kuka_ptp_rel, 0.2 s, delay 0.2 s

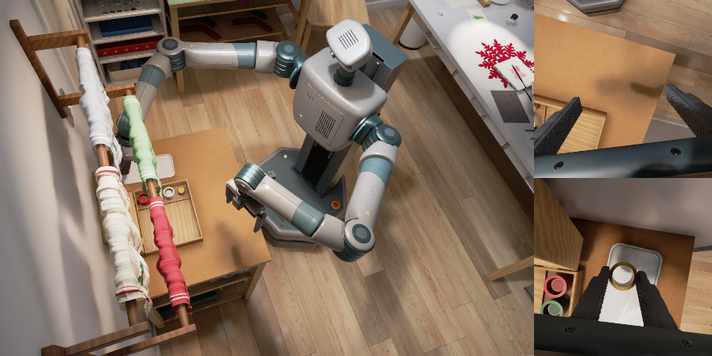R joints 88 45 -86 81 -105 84 -120, 755 -372 98, 24 -10 -97, -40 -92 0, 41. L joints 101 27 -85 102 -79 98 -105, 578 92 212, 0 0 -100, 0 100 0, 128. Torso joints 590. Base. Camera 983 412 1448, -40 -26 -88, -72 68 13

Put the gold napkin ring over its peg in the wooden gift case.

R: PTP_REL {A1 0.94, A2 -0.39, A3 -1.32, A4 4.63, A5 0.37, A6 0.62, A7 5.06}
R: GRIP(35.2)
L: PTP_REL {A1 0.14, A2 -0.03, A3 0.07, A4 -0.09, A5 0.14, A6 0.12, A7 -0.03}
SET_torso({t1 -1.7})
